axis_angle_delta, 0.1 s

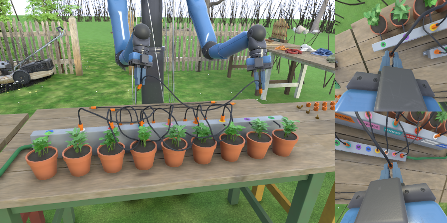R 527 -134 224, 44 -10 -89, 32 -91 26, 12. L 663 360 227, 41 1 -91, -47 -86 -22, 12. Base. Camera 1506 -200 518, -90 18 -40, 18 98 2

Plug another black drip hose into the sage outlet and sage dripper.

right position: 0.3 5.3 -0.6; rotation: 0.64 -0.51 -0.58 7.8; gripper: 0.0
left position: 0.4 -1.7 -0.4; rotation: -0.66 -0.53 0.53 7.5; gripper: 0.0
base: 0.0 0.0 0.0
